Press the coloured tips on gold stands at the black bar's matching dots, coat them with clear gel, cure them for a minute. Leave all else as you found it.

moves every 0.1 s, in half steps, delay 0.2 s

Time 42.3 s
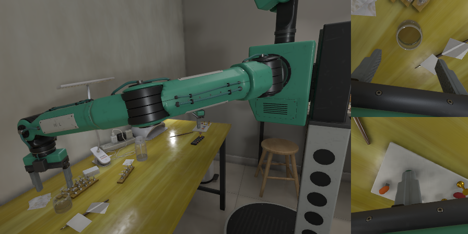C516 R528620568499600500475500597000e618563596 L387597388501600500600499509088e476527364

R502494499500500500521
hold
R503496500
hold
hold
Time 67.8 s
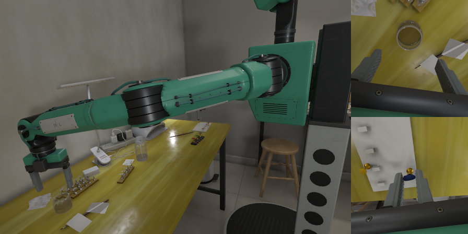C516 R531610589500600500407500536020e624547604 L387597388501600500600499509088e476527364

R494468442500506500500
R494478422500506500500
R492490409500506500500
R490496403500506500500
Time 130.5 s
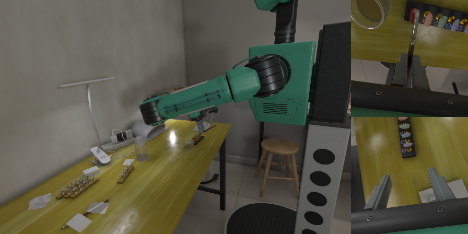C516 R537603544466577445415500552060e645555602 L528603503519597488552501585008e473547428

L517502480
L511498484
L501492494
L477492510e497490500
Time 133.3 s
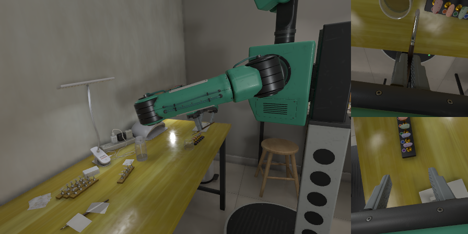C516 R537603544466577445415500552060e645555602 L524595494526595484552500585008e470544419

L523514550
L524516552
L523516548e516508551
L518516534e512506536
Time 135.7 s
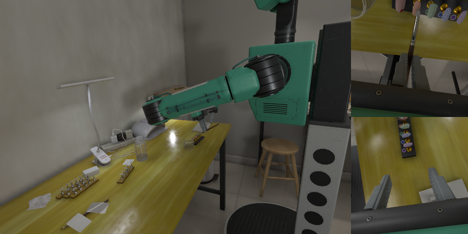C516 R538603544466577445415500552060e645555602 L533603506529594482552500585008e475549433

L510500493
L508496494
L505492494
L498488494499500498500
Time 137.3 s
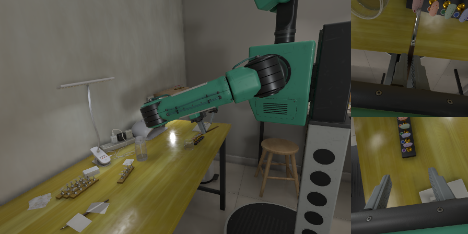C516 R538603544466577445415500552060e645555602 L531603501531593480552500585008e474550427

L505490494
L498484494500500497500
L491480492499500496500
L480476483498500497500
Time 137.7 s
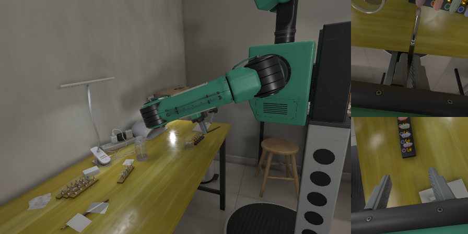C516 R537603544466577445415500552060e645555602 L532603499531593480552501585008e473550426

L470474477498500497500
L470474477
L474480482
L487490490
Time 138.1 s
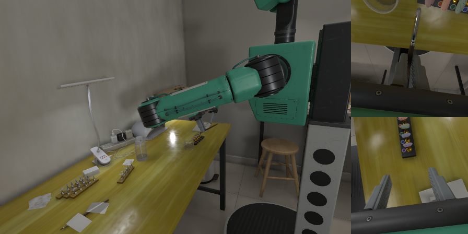C516 R537603544466577445415500552060e645555602 L528598496534592479552500585008e472548422

L496496495
hold
hold
R493504488498500501492 L497494490502498503490
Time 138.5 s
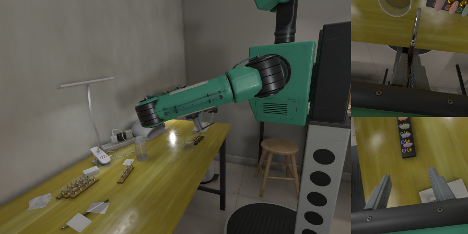C516 R537603544466577445415500552060e645555602 L524595494534592479552500585008e471546419

R486512475497500502500 L493490480505498506500
R481516464497500502500 L490486473506498508500e492480469
R478520457495500504500 L488484467504496509500
R476522455495500504500 L484486462506496511500
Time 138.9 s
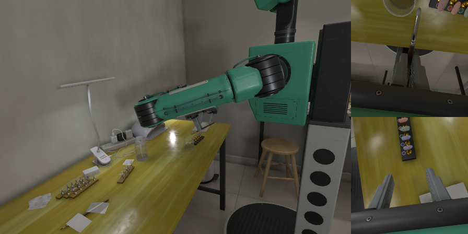C516 R535605541466576444415500552052e642558601 L523594491531593481551500586007e470544414

R474524455495500504500 L482490459506494511500
R474522455495500504500 L476494458507492512500
R478522457497500502500 L473498458505492514500
R478520461497500502500 L473500458506492515500
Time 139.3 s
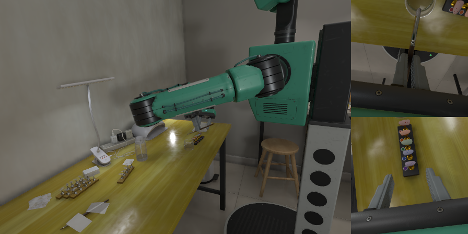C516 R530610531464572441415500552052e635565598 L519592483524596487548500588007e469540403

R479520466 L473502458506492515500
R483518470 L473502458505492514500
R486518471 L473500458507492512500
R487518472 L479500466507492512500
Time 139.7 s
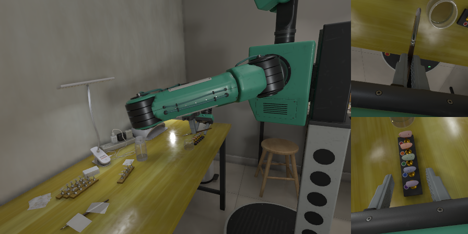C516 R525614524463571440415500552052e631569595 L514592475515599492543501590007e469539394

R489516478 L485500474504494509500
R491512484 L492500486
R494508489
R498504494 L503498500
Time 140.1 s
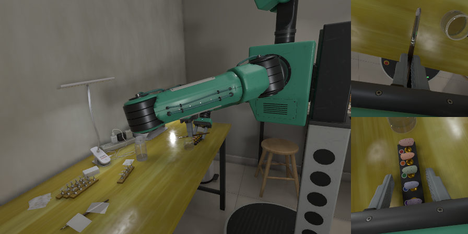C516 R522619518463571440415500552052e625573592 L508593467507600497537500593007e472537381

R500502497
L503498500501500502500
L502498499
hold
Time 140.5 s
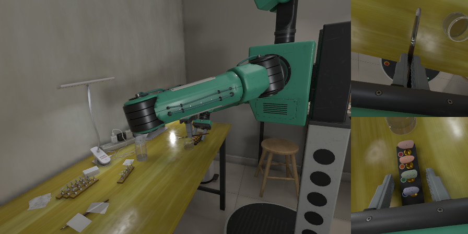C516 R521620516463571440415500552052e624574591 L508593467507600497537500593007e471537381

R501498502500500500460
R500498500500500500460
R502498499500500500460
R502498499500500500467
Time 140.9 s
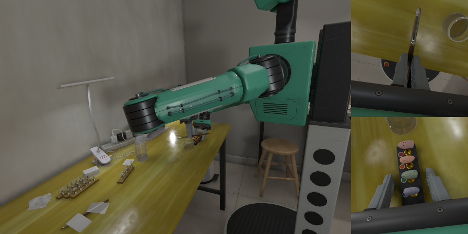C516 R521620516463571440415500552040e624574591 L508593467506600498537500593007e472537381

hold
hold
hold
hold
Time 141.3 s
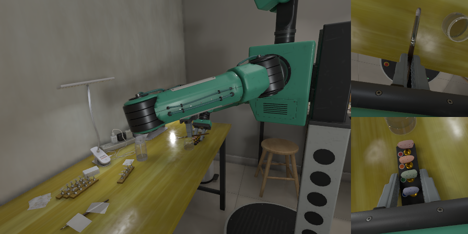C516 R521620516463571440415500552033e624574591 L508593467506600498537500593007e472537381

R502490499e496492505
R502482499500502500500
R497472502500508500500
R494466505500516500500
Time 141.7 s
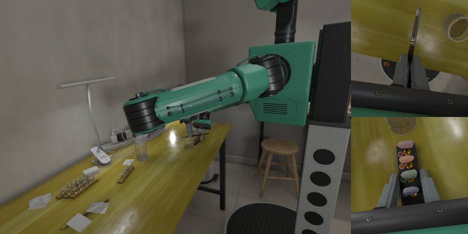C516 R521620516463571440415500552033e624573592 L508593467506600498537500593007e472537381

R487462510498524501500
R482464513498532501500
R476472515501536502500
R472482519501536502500
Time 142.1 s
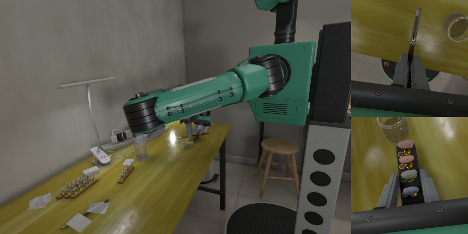C516 R519614518457571444421500562033e625571593 L508593467506600498537500593007e472537381

R468492521500534500500
R467496522500534500500
R465498524500536500500
R465496524498536501500
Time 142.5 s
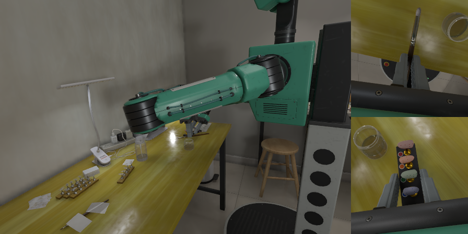C516 R512610522443571458441500581033e624573592 L508593467506600498537500593007e472537381

R467498522500536500500
R468496524501536502500
R467498522501536502500
R465498524500534500500
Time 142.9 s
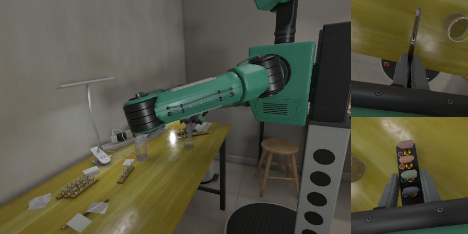C516 R503610528433571478469500595033e620581586 L508593467506600498537500593007e472537381

R465498524500534500500
R466496525500536500500e464518472
R467496522501536502500
R467496522501534502500
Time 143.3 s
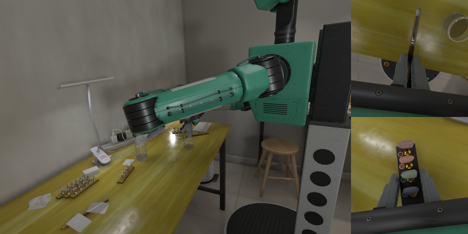C516 R496610533430571494492500600033e616585581 L508593467506600498537500593007e472537381

R468496524500536500500
R470498523500536500500
R470500520500534500500
R473504520501534502500
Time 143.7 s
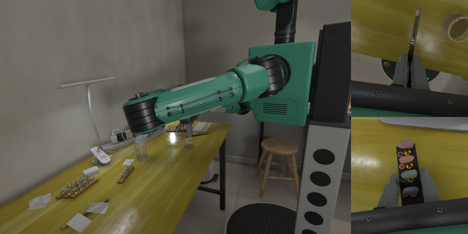C516 R487610539431571516524500597033e605590571 L508593467506600498537500593007e472537381

R481508514501528502500
R489510508500520500500
R496504505500512500500
hold
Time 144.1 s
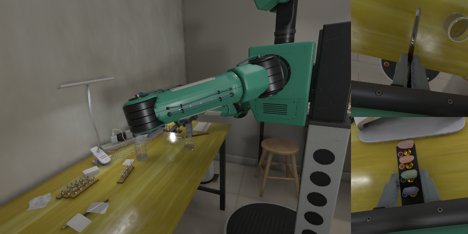C516 R481611543436571531544500590033e599592565 L508593467506600498537500593007e472537381

hold
hold
hold
R491500504e488492501
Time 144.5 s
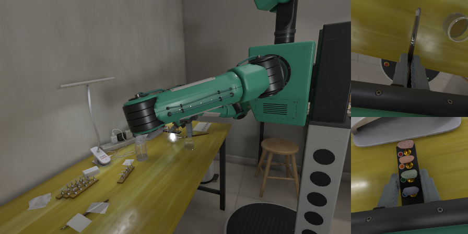C516 R481612544438571534549500587033e598593563 L508593467506600498537500593007e472537381

R477506510501502502500e480490497
R466512515501504502500
R460514520500504500500
R457510522500504500500
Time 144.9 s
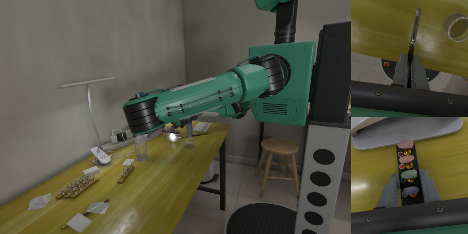C516 R477614545439571535550500587033e594591563 L508593467506600498537500593007e472537381

R458506524
R456502528
R457496530
R458496527
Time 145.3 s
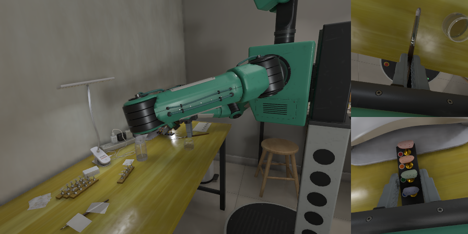C516 R468617549440571537552500586033e589589560 L508593467506600498537500593007e472537381

R461496524e465474494
R468498521
R479498516
R492500509
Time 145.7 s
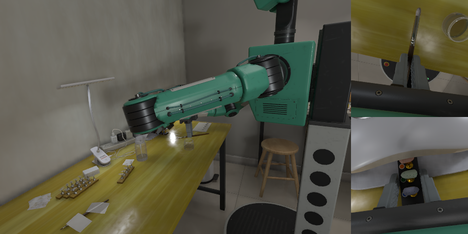C516 R457617556440571537552500586033e580583558 L508593467506600498537500593007e472537381

R497500502500500500511
R500500500
hold
hold
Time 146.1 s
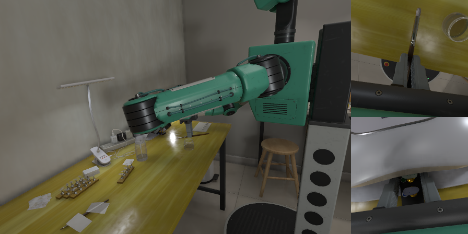C516 R454618558440571536551500586044e579583557 L508593467506600498537500593007e472537381

hold
hold
hold
R504498502
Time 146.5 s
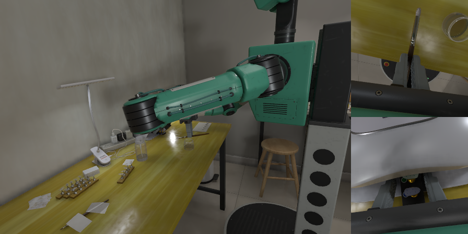C516 R454618558440571536551500586044e579583557 L508593467506600498537500593007e472537381

hold
R504498502
hold
hold
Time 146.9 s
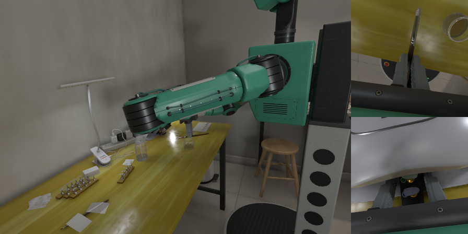C516 R454618558440571536551500586044e579583557 L508593467506600498537500593007e472537381

hold
R512498496502500503500
R522496489503500508500
R531496482504500509500
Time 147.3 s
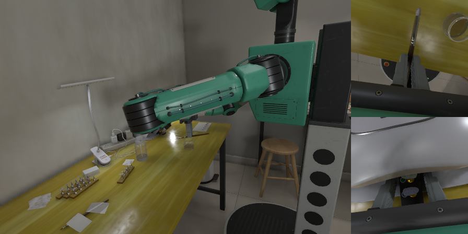C516 R454618558440571537552500586044e580584558 L508593467506600498537500593007e472537381

R536496478504500509500
R538496477507500510500
R539494478507500510500e532520509
R537496480503500508500e529516508
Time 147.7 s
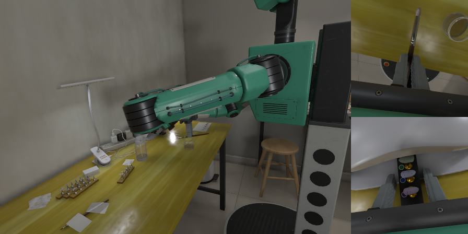C516 R461618554435565539552500586044e588589559 L508593467506600498537500593007e472537381

R533496480502500506500e525514504
R530498483502500503500
R522498489
R514500495
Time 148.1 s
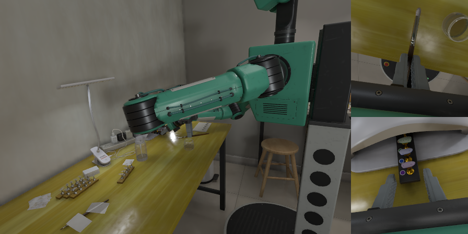C516 R468617550432561541552500586044e593592560 L508593467506600498537500593007e472537381

hold
hold
R500496500500500500469
hold
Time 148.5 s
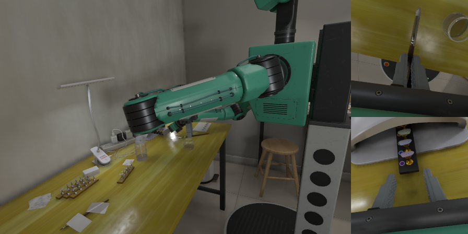C516 R471617548432560541552500586044e595593560 L508593467506600498537500593007e472537381

R503498500
hold
R501498502
R497498502
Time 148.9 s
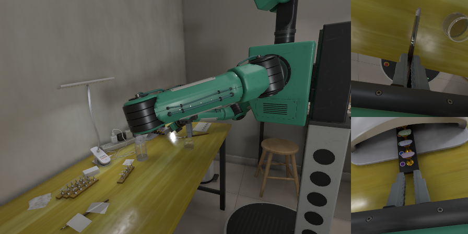C516 R471617548432560541552500586013e595593560 L508593467506600498537500593007e472537381

R492498506
R487498510
R484498512
R479498516
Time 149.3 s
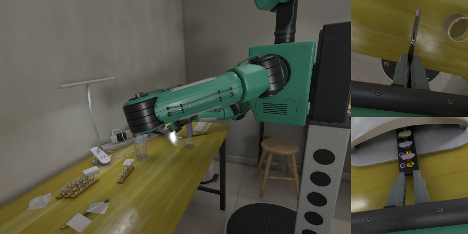C516 R469617549432560541552500586013e594593560 L508593467506600498537500593007e472537381

R475498516
R473498518
R472498519
R472498519
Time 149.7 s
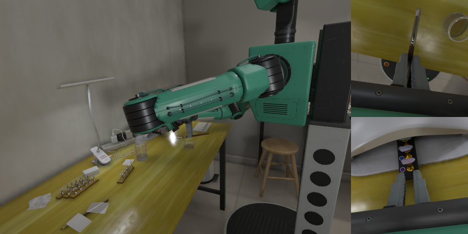C516 R464617552432560541552500586013e589590559 L508593467506600498537500593007e472537381

R472498519e474482499
R473498520e474480499
R474498519
R479498516
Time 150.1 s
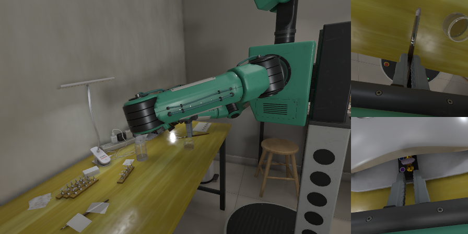C516 R457617556432560541552500586013e584587558 L508593467506600498537500593007e472537381

R486498511
R493498508
hold
hold
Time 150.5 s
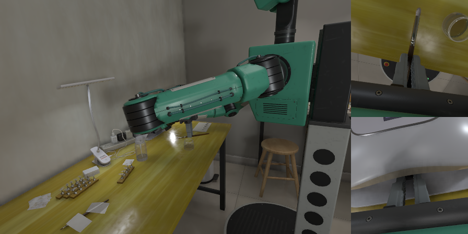C516 R452617559432560541552500586013e581585557 L508593467506600498537500593007e472537381

R512494493
R524490485498500497486
R537480480495500494500
R544466475493500490500
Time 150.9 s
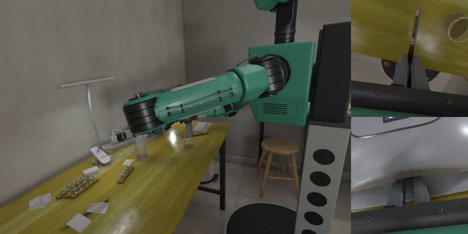C516 R454617558432561541552500586013e583586558 L508593467506600498537500593007e472537381

R542448476492500486500e504488519
R532430483492500486500e490476520
R509418498e478466517
R484414515498500497500
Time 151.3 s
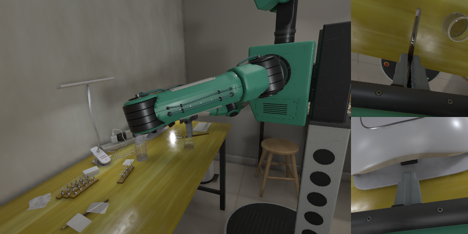C516 R462608554437568538552500586000e584584562 L508593467506600498537500593007e472537381

R461420532
R446434541
R439456548
R434476549
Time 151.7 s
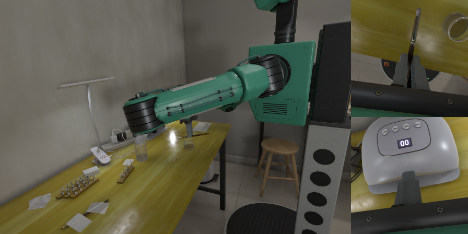C516 R457591558439570536551500586000e576574563 L508593467506600498537500593007e472537381

R442494546
R450506540
R463510528
R478508517
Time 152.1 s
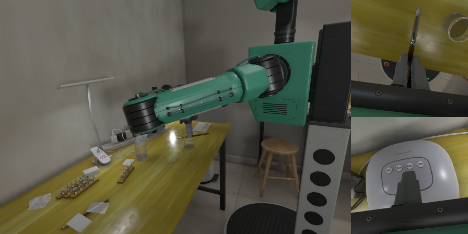C516 R444587567440571536551500586000e568567561 L508593467506600498537500593007e472537381

R492504509
hold
hold
R502506499500502500500
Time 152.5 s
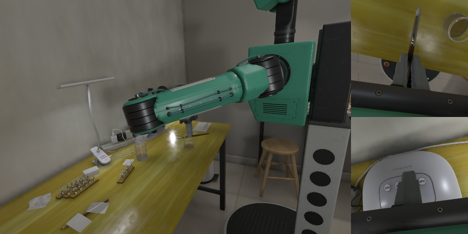C516 R438589571439571536551500586000e564563557 L508593467506600498537500593007e472537381

R499512498
R499516498
R498514501
R500512500e495494496
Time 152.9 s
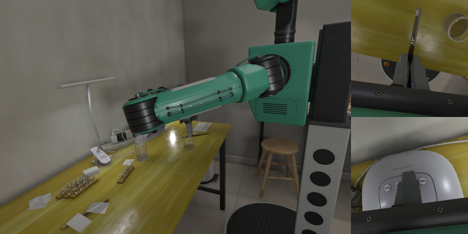C516 R437591571440571537552500585000e563564556 L508593467506600498537500593007e472537381

R502508499
R504508502
R503508500
hold
